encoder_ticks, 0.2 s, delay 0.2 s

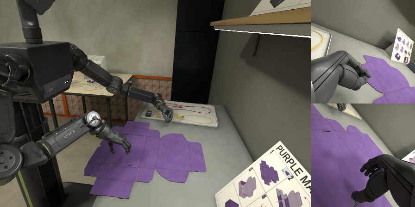R joints 32 44 -65 125 12 -70 57, 433 -96 872, 8 2 -100, 95 30 8, 47, tips 11 9 104, 19 69 106, 3 69 105, -10 69 102, -23 71 92. L joints 38 28 -25 41 117 -60 -19, 620 215 883, -8 -94 -34, -100 7 3, 0, tips 10 -38 101, 20 -41 105, 4 -43 106, -10 -42 102, -23 -44 92. Torso joints 773. Base. Camera 655 -718 1392, -10 91 -40, 99 12 3
2408,2554,1304,3468,2189,1257,2697,47,11,9,104,19,69,106,3,69,105,-10,69,102,-23,71,92,2484,2364,1765,2515,3380,1369,1834,0,10,-38,101,20,-41,105,4,-43,106,-10,-42,102,-23,-44,92,773,0,0,2048

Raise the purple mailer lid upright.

2403,2445,1264,3433,2174,1179,2696,46,12,9,104,18,68,106,3,69,105,-10,69,102,-23,71,91,2510,2345,1771,2452,3394,1335,1819,0,11,-37,102,19,-41,105,4,-41,105,-10,-43,102,-23,-44,92,773,0,0,2048
